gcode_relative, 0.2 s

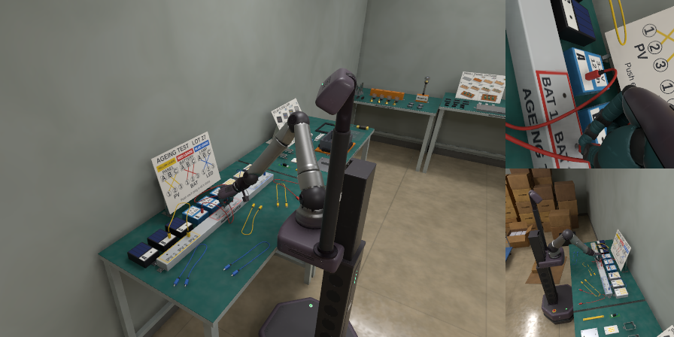R 552 -37 66, 28 -23 -93, 76 64 7, 0, tips 11 42 123, 17 48 124, 6 45 63, -10 43 56, -22 42 51. Base. Camera -327 1086 1040, 47 -75 -47, -85 -53 0

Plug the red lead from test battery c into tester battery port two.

G91 G1 X-0.2 Y-0.7 Z-1.5 A0.0 B0.0 C0.0 S0.2
M100 (thumb) -1.1 -3.5 2.2
M100 (index) -1.5 4.1 3.6
